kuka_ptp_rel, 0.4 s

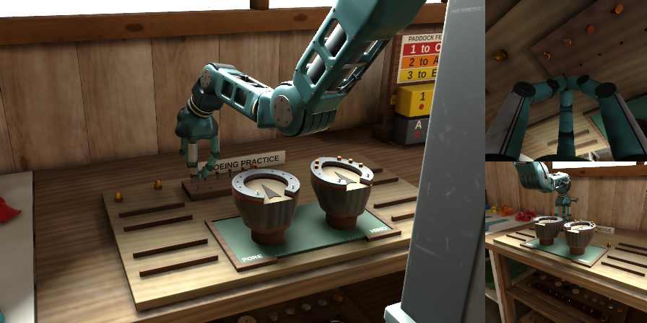R joints -11 29 68 12 -58 161, 595 124 955, 0 0 -100, -89 -47 0, 3, tips 0 -9 151, 8 5 152, -10 6 152. Torso joints 836. Base. Camera -417 442 1417, 85 -36 -38, -39 -92 0

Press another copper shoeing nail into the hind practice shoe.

PTP_REL {A1 5.20, A2 -10.47, A3 24.66, A4 2.08, A5 -14.99, A6 -1.76}
GRIP(0.0)
